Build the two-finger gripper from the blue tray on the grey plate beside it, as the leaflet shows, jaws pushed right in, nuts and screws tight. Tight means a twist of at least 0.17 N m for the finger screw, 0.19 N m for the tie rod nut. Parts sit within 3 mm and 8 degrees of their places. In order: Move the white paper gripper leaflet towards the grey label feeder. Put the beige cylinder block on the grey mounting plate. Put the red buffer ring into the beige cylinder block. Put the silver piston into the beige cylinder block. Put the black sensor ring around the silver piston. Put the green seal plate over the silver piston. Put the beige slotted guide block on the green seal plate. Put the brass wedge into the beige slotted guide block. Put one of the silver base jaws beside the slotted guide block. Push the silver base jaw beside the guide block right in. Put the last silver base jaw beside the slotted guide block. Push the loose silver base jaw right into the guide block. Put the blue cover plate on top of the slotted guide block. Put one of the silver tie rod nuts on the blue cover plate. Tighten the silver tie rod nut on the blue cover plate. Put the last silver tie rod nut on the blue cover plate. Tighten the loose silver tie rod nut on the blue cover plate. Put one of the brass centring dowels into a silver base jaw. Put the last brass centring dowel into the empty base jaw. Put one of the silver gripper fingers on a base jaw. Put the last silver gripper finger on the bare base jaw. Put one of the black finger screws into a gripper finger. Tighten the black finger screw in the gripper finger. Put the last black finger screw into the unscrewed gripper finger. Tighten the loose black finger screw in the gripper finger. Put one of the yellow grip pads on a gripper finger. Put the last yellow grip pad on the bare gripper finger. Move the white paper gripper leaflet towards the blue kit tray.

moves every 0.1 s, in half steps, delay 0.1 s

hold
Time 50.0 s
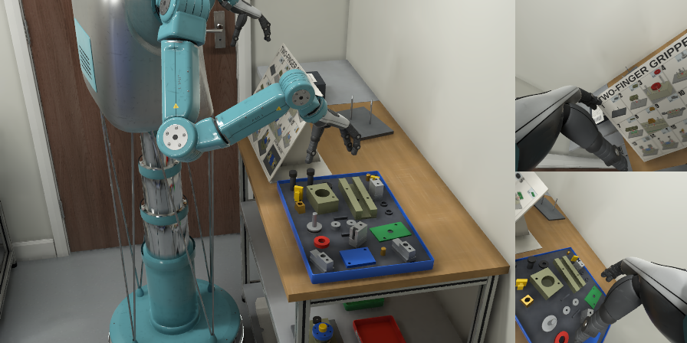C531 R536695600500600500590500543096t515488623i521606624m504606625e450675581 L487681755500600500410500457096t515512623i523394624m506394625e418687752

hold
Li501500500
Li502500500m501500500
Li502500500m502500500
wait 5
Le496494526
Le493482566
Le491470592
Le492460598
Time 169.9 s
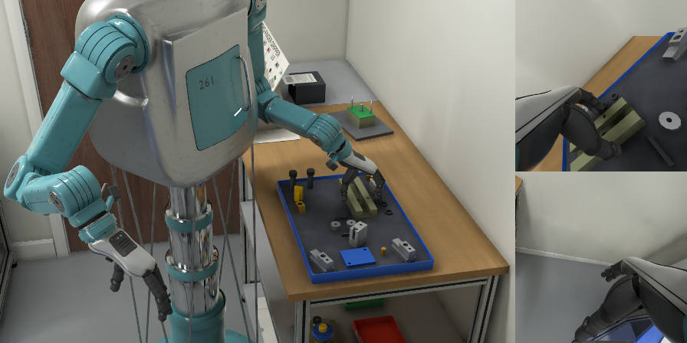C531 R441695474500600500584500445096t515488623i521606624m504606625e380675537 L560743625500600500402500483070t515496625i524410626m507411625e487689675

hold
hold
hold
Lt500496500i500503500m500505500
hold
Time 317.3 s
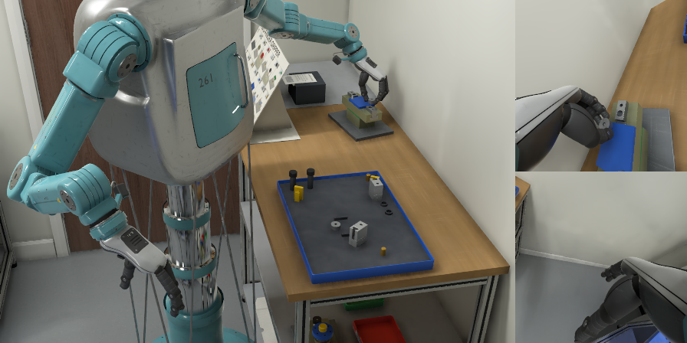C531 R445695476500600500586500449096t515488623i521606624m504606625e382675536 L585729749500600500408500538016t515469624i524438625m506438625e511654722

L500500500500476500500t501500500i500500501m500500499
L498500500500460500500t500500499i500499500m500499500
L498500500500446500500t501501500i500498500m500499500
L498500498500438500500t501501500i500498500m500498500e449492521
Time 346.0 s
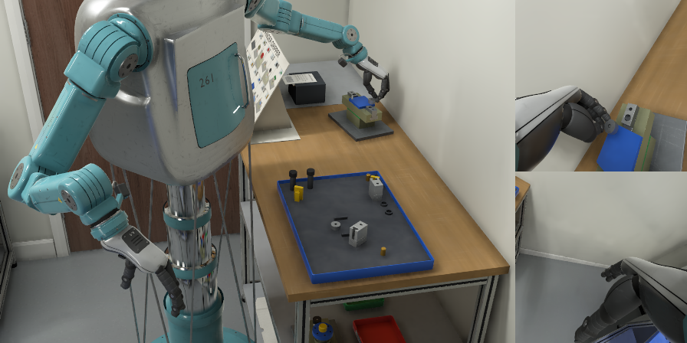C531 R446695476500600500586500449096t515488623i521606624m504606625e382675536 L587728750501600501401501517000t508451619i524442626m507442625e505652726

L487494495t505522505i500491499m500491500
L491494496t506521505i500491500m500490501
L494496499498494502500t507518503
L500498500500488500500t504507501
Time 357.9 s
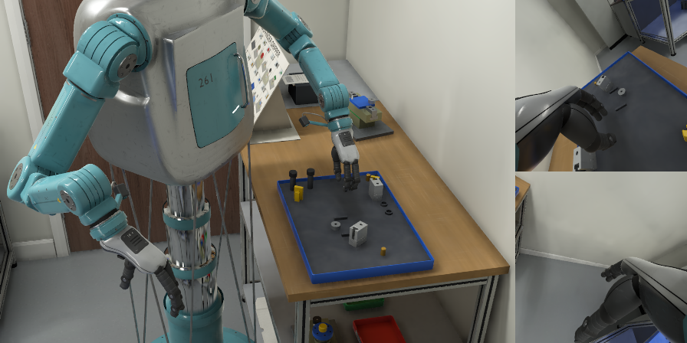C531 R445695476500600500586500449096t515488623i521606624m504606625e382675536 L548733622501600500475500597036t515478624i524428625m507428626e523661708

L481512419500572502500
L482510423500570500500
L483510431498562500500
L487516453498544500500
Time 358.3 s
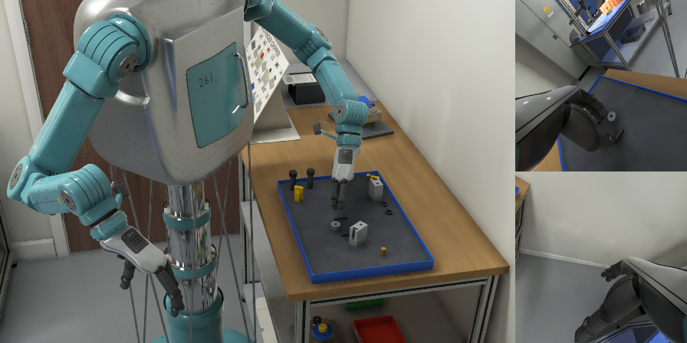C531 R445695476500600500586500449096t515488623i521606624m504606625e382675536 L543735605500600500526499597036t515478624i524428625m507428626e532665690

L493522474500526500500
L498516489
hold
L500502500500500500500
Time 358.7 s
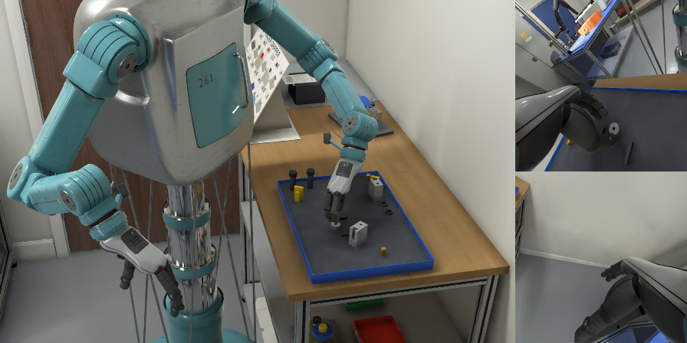C531 R445695476500600500586500449096t515488623i521606624m504606625e382675536 L542738600500600500542500591036t515478624i524428625m507428626e533667684

hold
hold
hold
L500520500
L500538500
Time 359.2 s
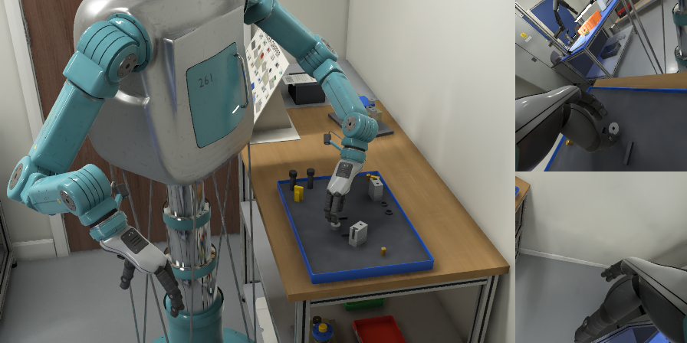C531 R445695476500600500586500449096t515488623i521606624m504606625e382675536 L542740600500600500542500591036t515478624i524428625m507428626e533668684

L498540502
L500532500
L500520500
hold
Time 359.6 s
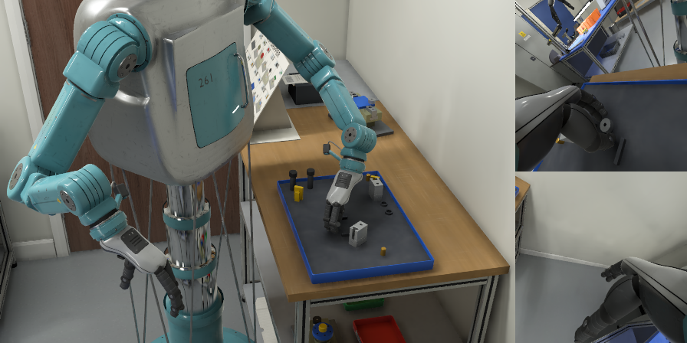C531 R445695476500600500586500449096t515488623i521606624m504606625e382675536 L542747600500600500542500591036t515478624i524428625m507428626e531670681

hold
L500500500
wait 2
Lt500496501i500505500m500506500
hold
Lt500495500i500505500m500506500
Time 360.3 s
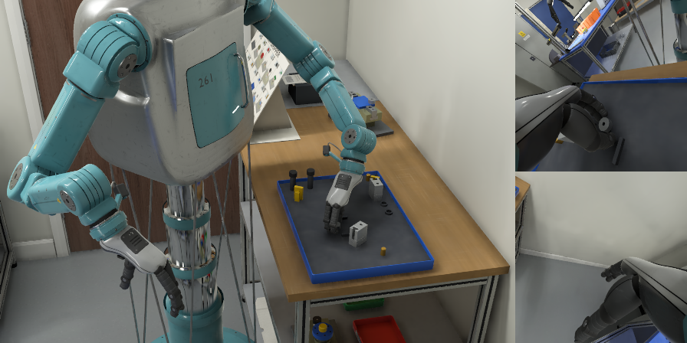C531 R445695476500600500586500449096t515488623i521606624m504606625e382675536 L542747600500600500542500591031t515477624i524431625m507431626e531670681

Lt500494500i500505500m500506500
Lt500495500i500505500m500506500
Lt500495500i500505500m500506500
Lt500500499i500506500m500501499
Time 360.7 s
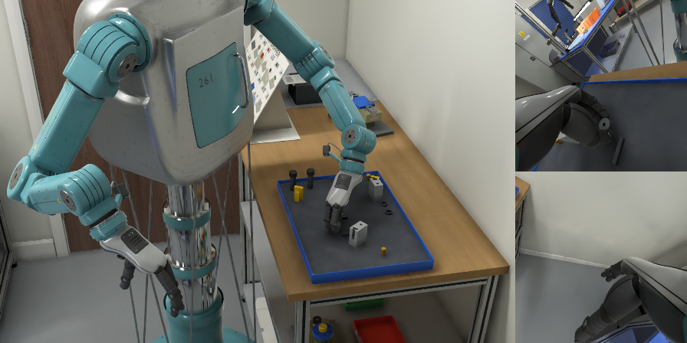C531 R445695476500600500586500449096t515488623i521606624m504606625e382675536 L542747600500600500542500591020t515472625i524437626m507437626e531670681

Lt500496498i500501499m500503498
Lt500491498i499502499m500504498
Lt501488497m500505498
L502488502500498500500t500491498m500504499
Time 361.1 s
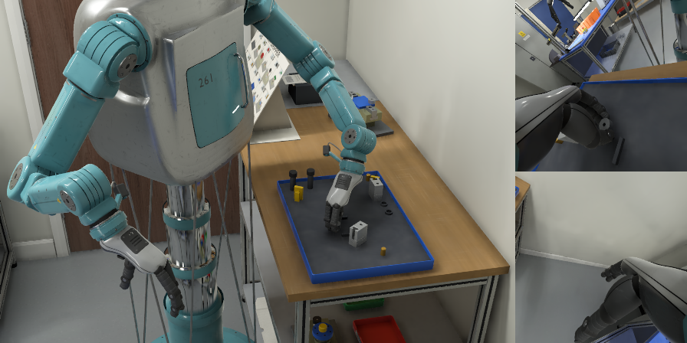C531 R445695476500600500586500449096t515488623i521606624m504606625e382675536 L542747600500600500542500591018t516471624i523437626m507438625e531670681

L504468509500492500500i500504499
L517458530500476500500
L530464557500452500500m499505498
L540472577500436500500
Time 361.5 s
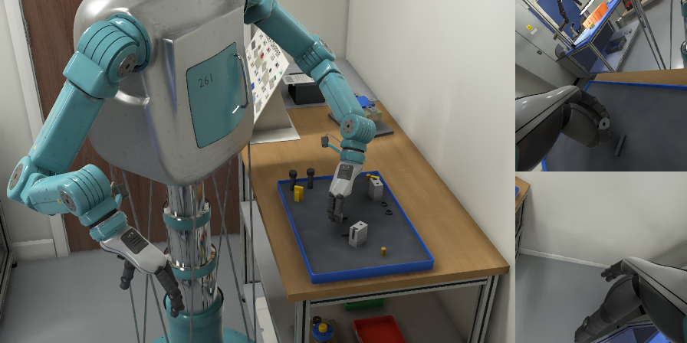C531 R445695476500600500586500449096t515488623i521606624m504606625e382675536 L545740606501600500524499597018t516470624i524437626m507437626e530666691

L543476584500430502500t500491498m499506498
L545476584498428500500t500490497i499505498
L542476586498428500500
L538476587500428500500
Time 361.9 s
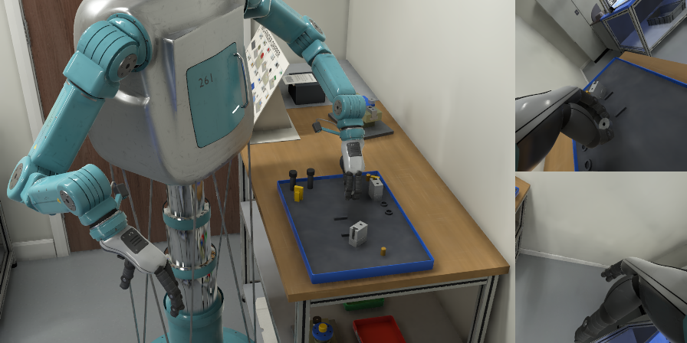C531 R445695476500600500586500449096t515488623i521606624m504606625e382675536 L553735622501600500479500598017t516470624i524438625m506438626e526661705

L536478587500428500500e446484557
L536480587500428500500e442492548
L534480588500426500500
L531482590500426500500
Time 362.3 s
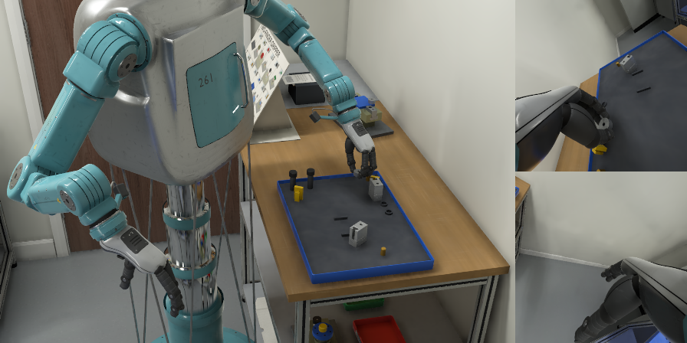C531 R445695476500600500586500449096t515488623i521606624m504606625e382675536 L562730643500600500428500570017t516470624i524438625m506438626e512656720

L529484589502426500500
L527486591502426500500
L525486590502426500500
L521488592502426500500
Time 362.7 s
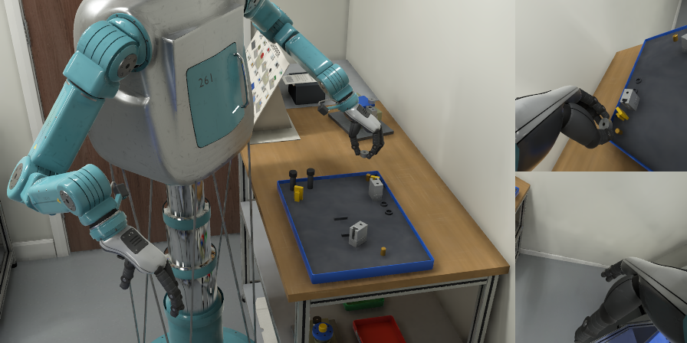C531 R445695476500600500586500449096t515488623i521606624m504606625e382675536 L567727659500600500405500530017t516470624i524438625m506438626e504657724

L519488591502426500500
L517490593500426502500
L515492593500426502500e474524487
L511494592502426502500e485524483
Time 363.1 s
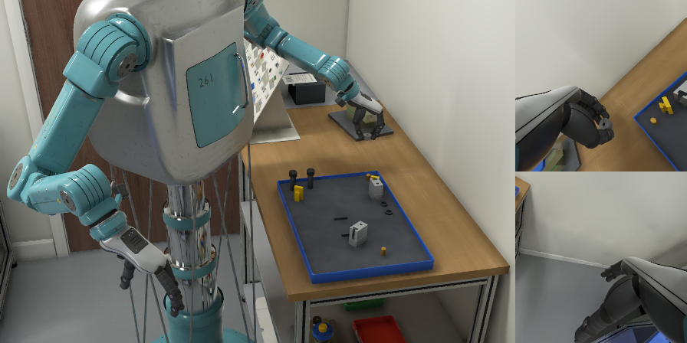C531 R445695476500600500586500449096t515488623i521606624m504606625e382675536 L572723681500600499404500471017t516470624i524438625m506438626e493662723

L511494592502426500500e492526480
L509496591502426502500
L504496593502426502500
L502496592500426502500t500490498m500506497
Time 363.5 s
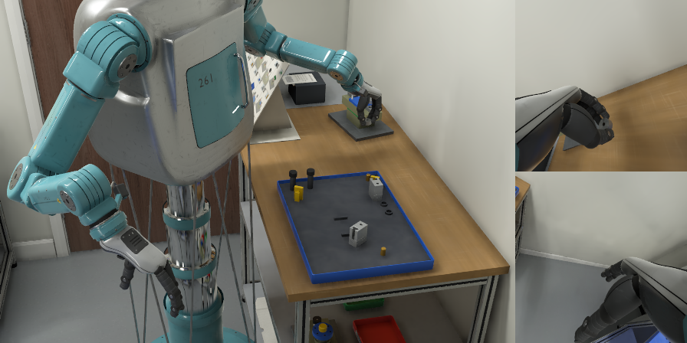C531 R445695476500600500586500449096t515488623i521606624m504606625e382675536 L574721701501600500432500427017t516470624i524438625m506438626e492667719

L500500592500426502500
L498502591500428502500e527514479
L497502591500428502500e534508480
L494502593500426502500e540504481
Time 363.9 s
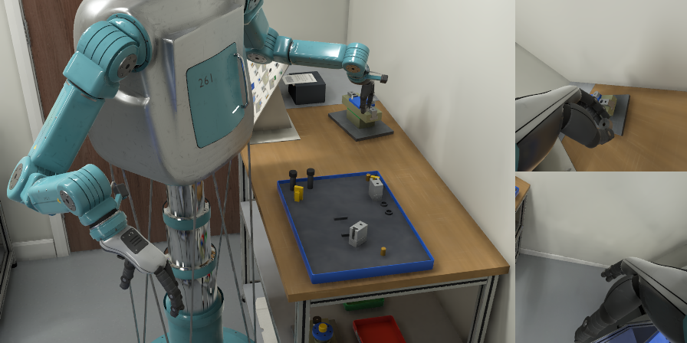C531 R445695476500600500586500449096t515488623i521606624m504606625e382675536 L574721721501600500478500402017t516471624i524438625m506438625e497670714

L492504592500426502500
L492504592500428502500
L490504592500428502500
L489504589500428502500
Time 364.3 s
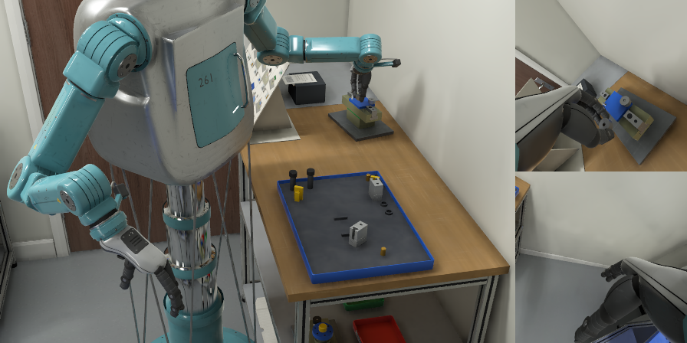C531 R445695476500600500586500449096t515488623i521606624m504606625e382675536 L573721742501600500531500405017t516471624i524438625m506438625e507669711

L487506585500432502500
L489512565498446502500
L492522539498466502500
L497522516500484502500
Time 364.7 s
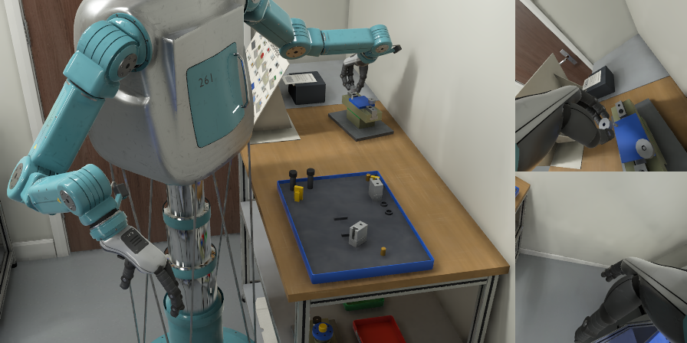C531 R445695476500600500586500449096t515488623i521606624m504606625e382675536 L570723756500600499565499424017t516471624i524438625m506438625e520662709

L499514504
hold
L500502498500500500500
hold
hold
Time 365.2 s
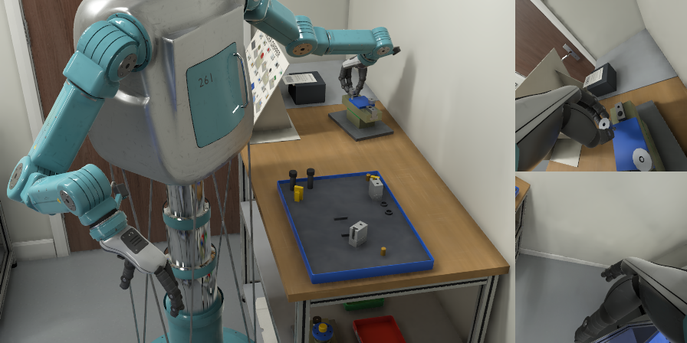C531 R445695476500600500586500449096t515488623i521606624m504606625e382675536 L570725757500600500567500426017t516471624i524438625m506438625e522662708

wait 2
L500504500498500498500
L502508500
L502510502
L500508502500500498500
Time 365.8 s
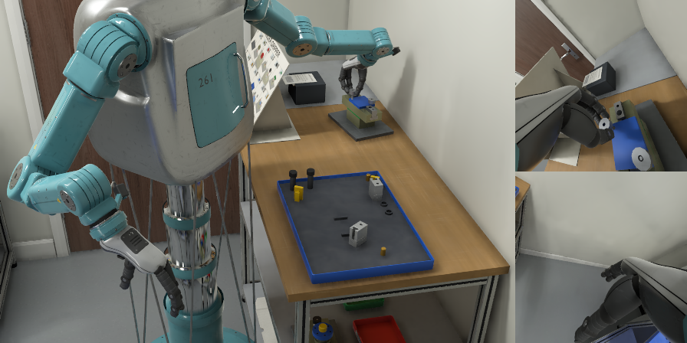C531 R445695476500600500586500449096t515488623i521606624m504606625e382675536 L571726757501600499567499426017t516471624i524438625m506438625e522662708

L500508500
L500508500
hold
hold
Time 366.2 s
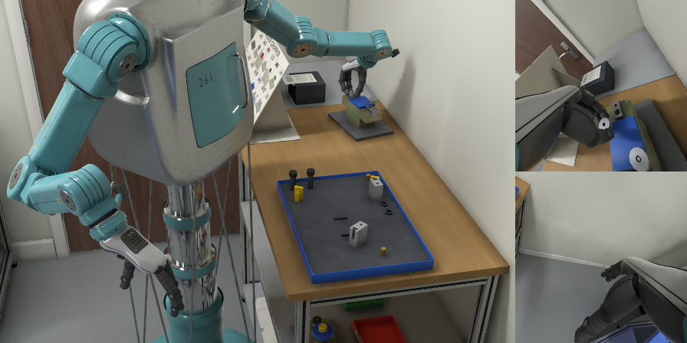C531 R445695476500600500586500449096t515488623i521606624m504606625e382675536 L571727757502600499567498426017t516470624i524438625m506438625e522662708

hold
L500506500
L500510500
L500508498
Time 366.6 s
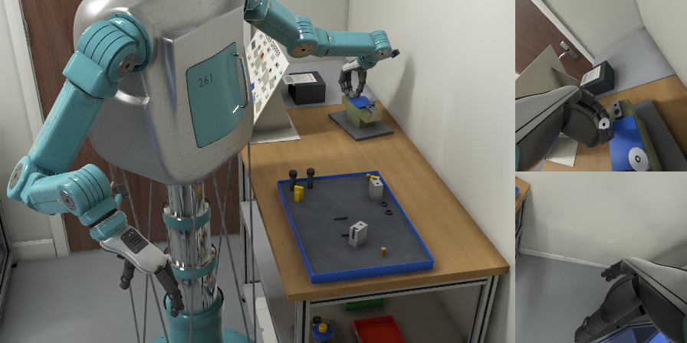C531 R445695476500600500586500449096t515488623i521606624m504606625e382675536 L571728757502600499567498426017t516470624i524438625m506438625e523662707

hold
hold
L502498498500524502500t499485496i498508498m500508497
L502496498502550502500t499484495
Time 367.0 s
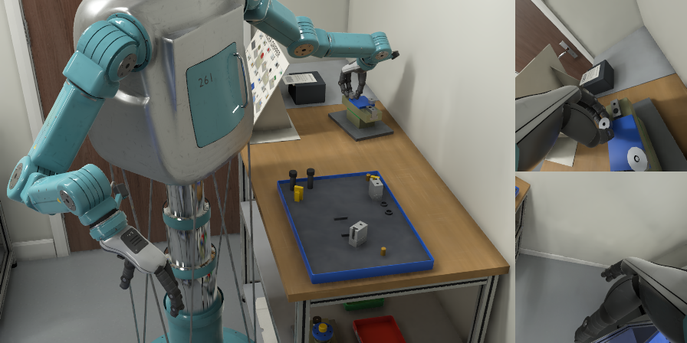C531 R445695476500600500586500449096t515488623i521606624m504606625e382675536 L571729757501600499566499425017t516470624i524437625m506438625e521663708

L500496498502580500500i498509497m500509497e404526542
L500498498500602500500t500486496
L498498498500612500500t500488496i499508498m500508497
L498498498500614500500t500489497i499507498
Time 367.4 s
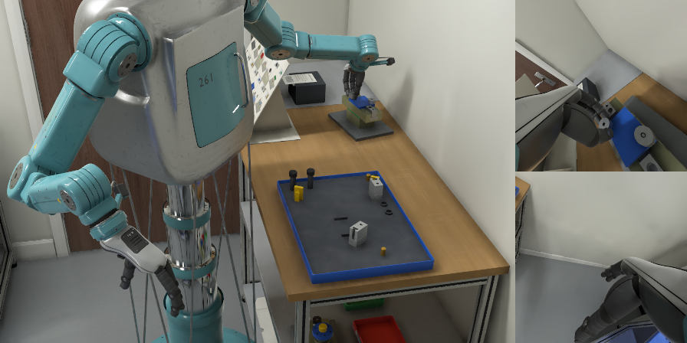C531 R445695476500600500586500449096t515488623i521606624m504606625e382675536 L571729757500600500520500402017t515469624i523437625m506437626e505666715

L498498500500614500500t500490497m500507497e410458556
L500498500498612500500i499507498m500506497
L500498500498602500500t499491497i499506498
L498498498498590498500
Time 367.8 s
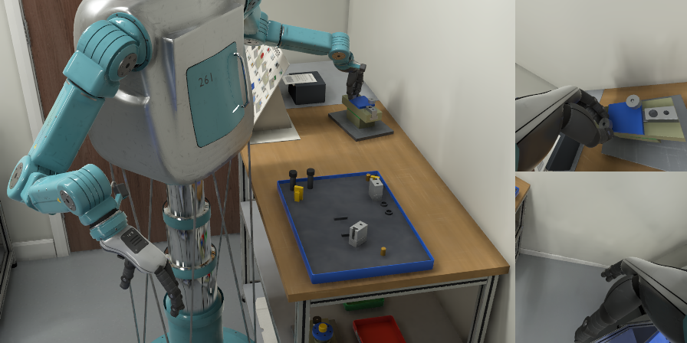C531 R445695476500600500586500449096t515488623i521606624m504606625e382675536 L570729757499600500433499425017t515469624i523437625m506437626e485656728

L498498498498578498500t499489497i499507498m500508497
L500498500498562500500t501486496i499509497m500510496e523436531
L500498502498550500500t502483494i499511496m500512495e523460517
L500498502500544500500t502483495
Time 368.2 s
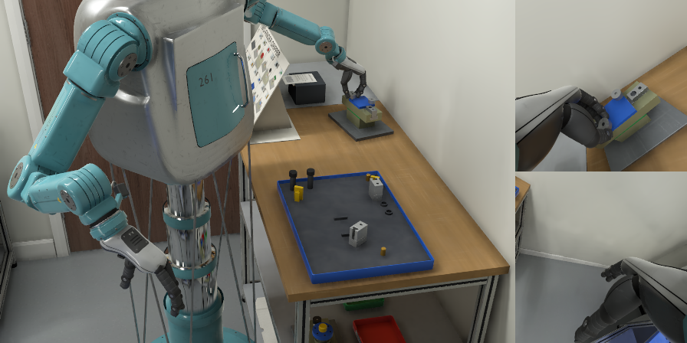C531 R445695476500600500586500449096t515488623i521606624m504606625e382675536 L570729757500600500405500469017t514469624i523438625m506437626e487644734

L500496502500544500500i498510497
L500496502500548500500e506546479
L500498502500560500500t501484495i498509497m500510496
L500500500500570500500t500485495i499509497
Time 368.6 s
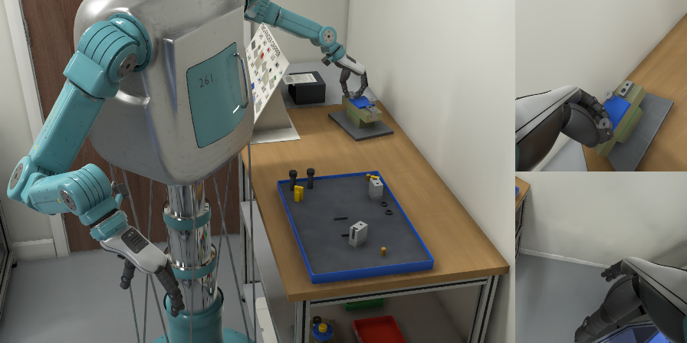C531 R445695476500600500586500449096t515488623i521606624m504606625e382675536 L570729757500600500400500503017t515469624i523438625m507438625e490651731

L500498500500568500500t500487496i499508497m499508497
L500496500500542500500i499507498m499507498
L500498500500516500500t500487496
Lm500507497
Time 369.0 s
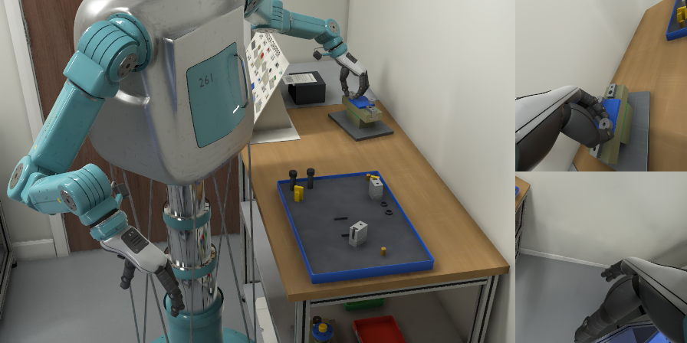C531 R445695476500600500586500449096t515488623i521606624m504606625e382675536 L570729757500600499408500540017t515470624i524438625m506438626e501653727

Lt500488497
L500498500502500500500t500489497i499506498m500507497
L500498500502492500500t500495499i499503499m500503499
L498498500500478500500t500499500i500499500m500499500
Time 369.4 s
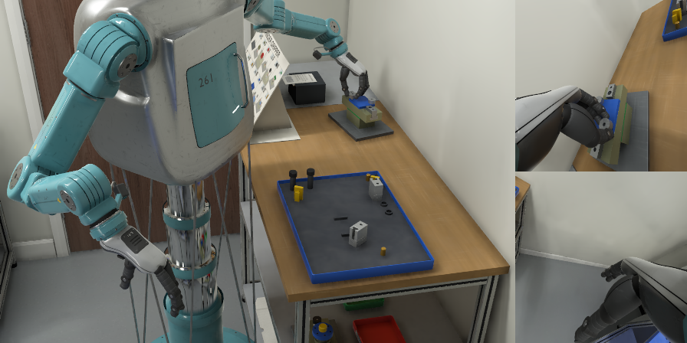C531 R445695476500600500586500449096t515488623i521606624m504606625e382675536 L570729757500600500408500540017t515470624i524438625m507438626e500653728

L498498500500464500500t500501500
L500498502500454500500i500498500m500498500
L500500500500448500500t501502500i500498500m500498500
L498500500500446500500t501503500i500497500m500497500
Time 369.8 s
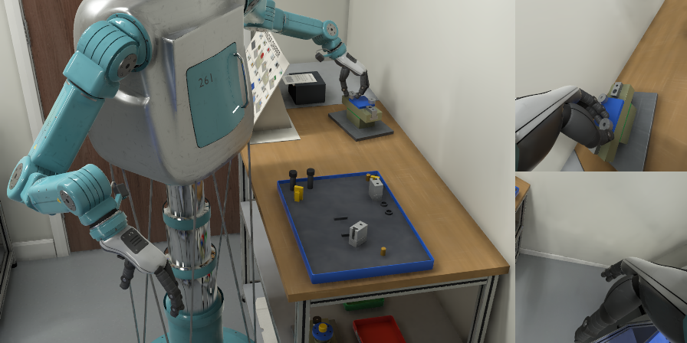C531 R445695476500600500586500449096t515488623i521606624m504606625e382675536 L570728757499600500401499513022t515472625i524435625m507435626e490651731

L498500498500446500500i500497500
L501500496498448498500m500497500e484480511
L501500496498448498500e477518493
L500500500498448500500
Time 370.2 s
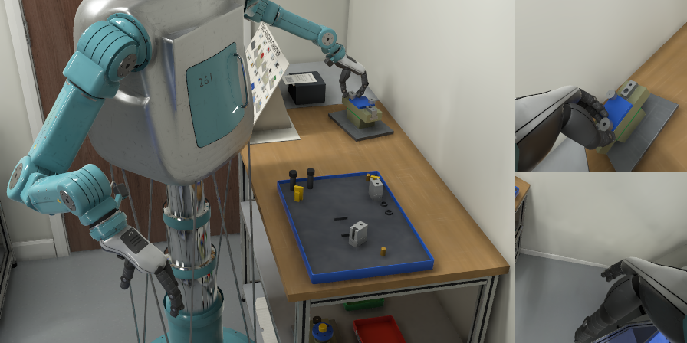C531 R445695476500600500586500449096t515488623i521606624m504606625e382675536 L570729757500600500403500476028t515475625i524432625m507432626e485648733

L502500500500448500500m500500499
L502500500502438500500
L502500500502412500500
L502500502500388500500
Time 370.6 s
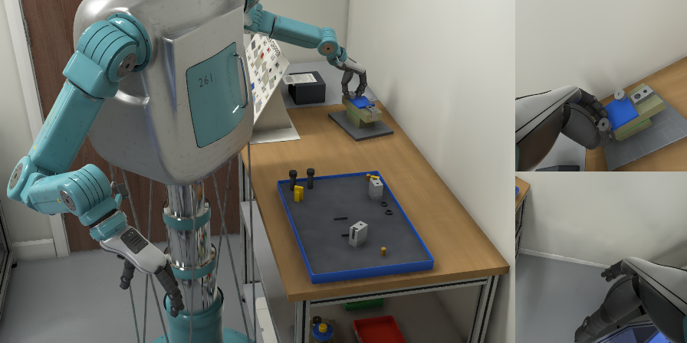C531 R445695476500600500586500449096t515488623i521606624m504606625e382675536 L570729757499600499422499437028t516475625i524432625m507432625e484659726

L502500502502378500500
L502500500502376500500e595542441
L500500498502376500500
L500500500502384502500
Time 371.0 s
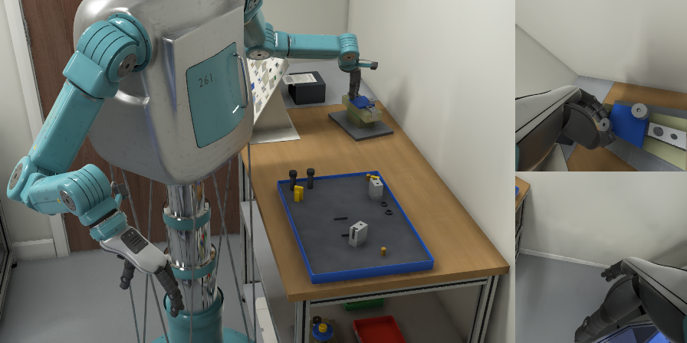C531 R445695476500600500586500449096t515488623i521606624m504606625e382675536 L571728757501600499499499400028t516475625i524432625m507432625e502669713

L500500500500404502500
L500498500500420502500
L500500500500430502500
L500500498500456502500
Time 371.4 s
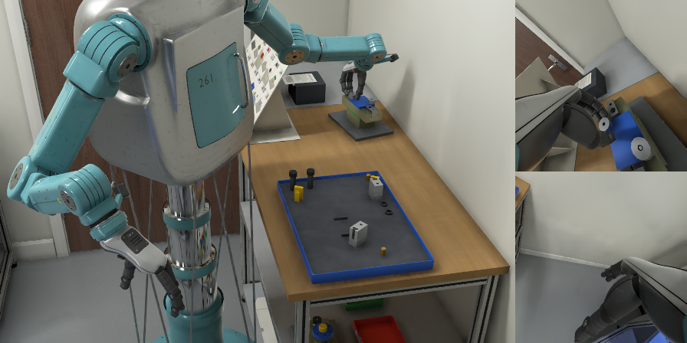C531 R445695476500600500586500449096t515488623i521606624m504606625e382675536 L571728757501600500562499422028t516475625i524432625m507432625e524663705

hold
L498500500
L498500502500500500500
L500500500
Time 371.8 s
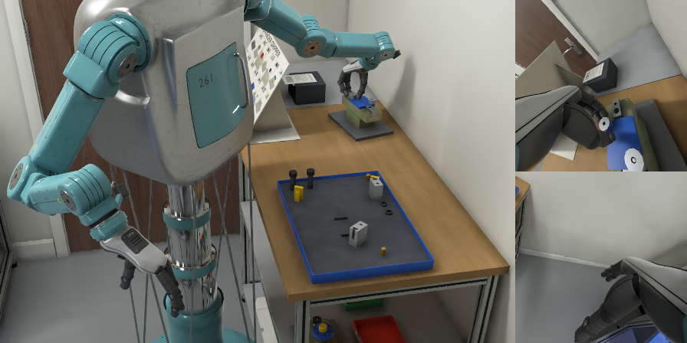C531 R445695476500600500586500449096t515488623i521606624m504606625e382675536 L571728757500600500572500430028t516475625i524432625m507432625e527660705

hold
hold
hold
hold
Le498494508
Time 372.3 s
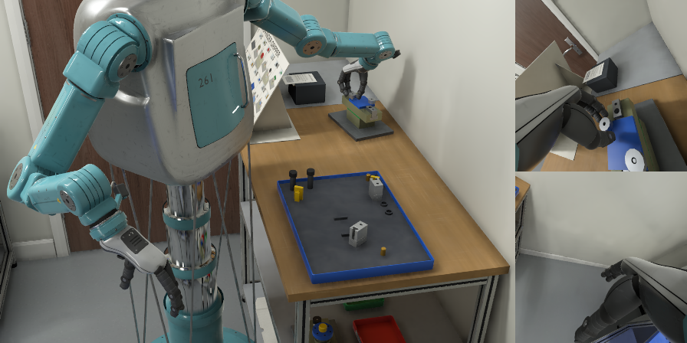C531 R445695476500600500586500449096t515488623i521606624m504606625e382675536 L571728757500600500572499430028t516475625i524432625m507432625e527660705

hold
hold
hold
L500500500502502500500t500495500i500504500m500504500
L500500500502508500500t500494500i500505500m500505500
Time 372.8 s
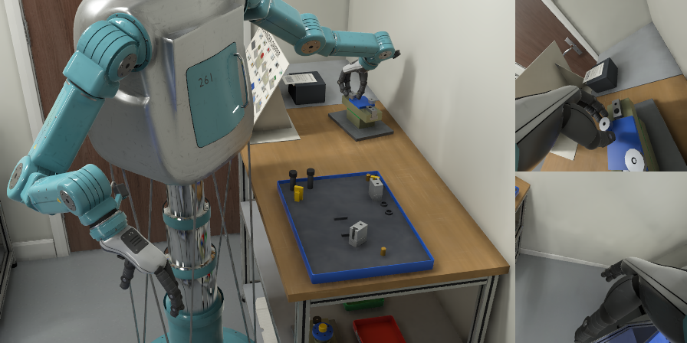C531 R445695476500600500586500449096t515488623i521606624m504606625e382675536 L571728757500600500572499430028t516475625i524432625m507432625e527659706

L500500500500516500500t500494500i500505500m500505500
L500500500500530500500t500497499i500502499m500501499
L500500500500558500500t501486496i499506498m499505498
L498500500500586500500t502477491i498511496m499510495
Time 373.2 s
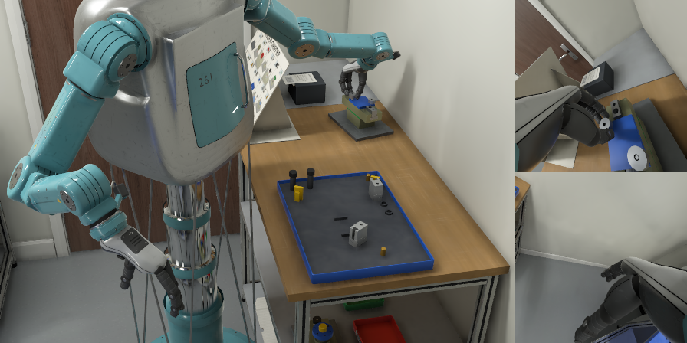C531 R445695476500600500586500449096t515488623i521606624m504606625e382675536 L571728757500600501559500419019t516470624i524436625m506435625e517665709

L498500500500604500500t502475490i498512496m499512495
L498500502500614502500t502473488i498514495m500513494e385494559
L498500502500618502500t502473488
L500500502498620500500t501472488i497516495m500514494
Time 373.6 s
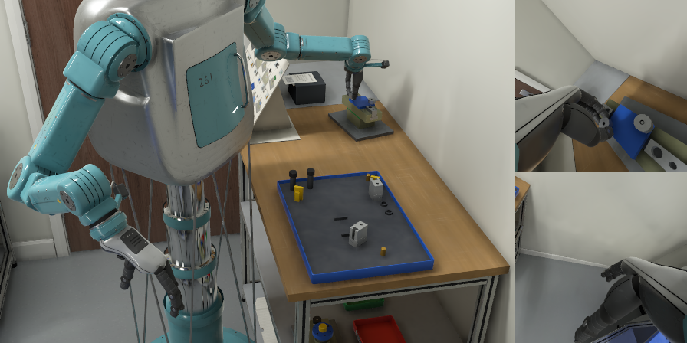C531 R445695476500600500586500449096t515488623i521606624m504606625e382675536 L570729757500600501497501400016t517467624i524437625m505437624e499667717

L500498502498614500500t501473489i497515495e432440556
L500498502498604500500t501474489i498514495m500513495
L500500500498594500500t500478492i498513496m500511496
L500500500498576498500t500480492i498512496m500510496
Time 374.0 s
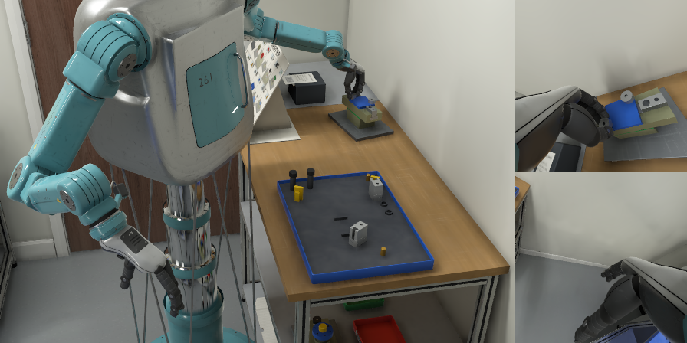C531 R445695476500600500586500449096t515488623i521606624m504606625e382675536 L570729757499600500424499434015t516467624i524437625m506436624e484656728

L500500502500558498500t500482493i498510497e520454524
L502500502500550500500t501483494m500510496e518476510
L502500502500548500500i498509497
L502498502500550500500t501482494
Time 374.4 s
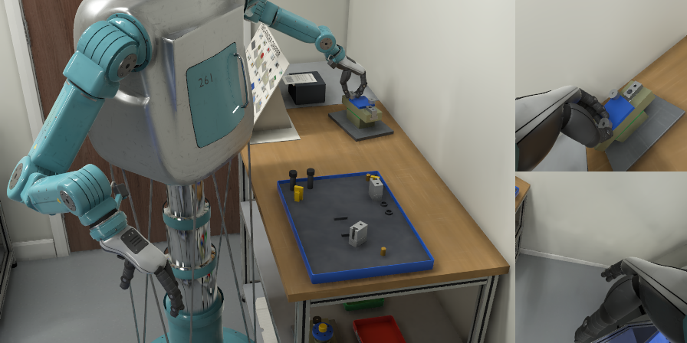C531 R445696476500600500586500449096t515488623i521606624m504606625e382675536 L570729757500600501402500481016t515468624i524437625m506436625e487646733

L502498502500560500500t501481493e522550472
L502500502500568500500
L502500500500570500500t500479492i499511496
L502500500500552500500t500478491m500510496
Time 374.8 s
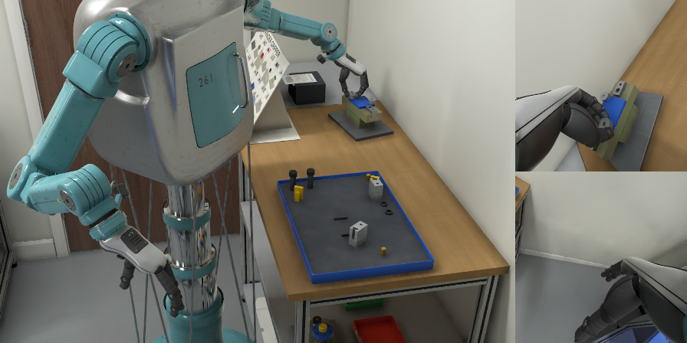C531 R445695476500600500586500449096t515488623i521606624m504606625e382675536 L570729757500600500403500524016t517468624i524437625m506437624e496653728

L502498498500524500500t500477491
L500498498
Lt500476491i497511497m499510496
Lt501477492
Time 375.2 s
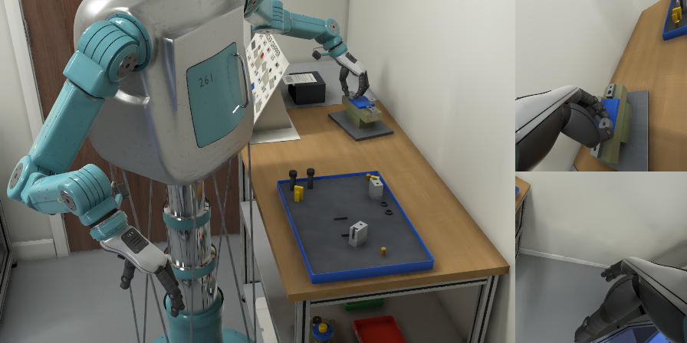C531 R445695476500600500586500449096t515488623i521606624m504606625e382675536 L570729757500600501408500540016t516468624i525438625m507437625e500653727

Lt501478492i498510497
Lt501480493i499509497m500508496
L502500500500492500500t500491498i499504499m500504499
L502500500500478500500t500501500i499500500m500499500
L500500500500460502500i500498500
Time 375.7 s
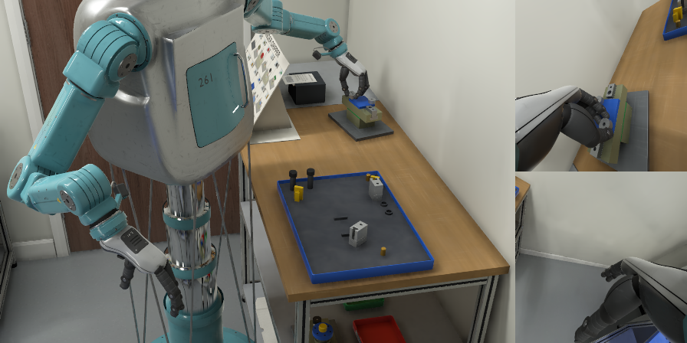C531 R445695476500600500586500449096t515488623i521606624m504606625e382675536 L570729757500600500407500536017t515470624i524438625m506437625e497653728

L500500502500448500500t500500499i500498500m500498500
L500500502500442500500t501501500i500497500m500498500
L498500500500440500500t501502500i500497500m500497500
L499500496500440498500i500497500m500498500e467488510
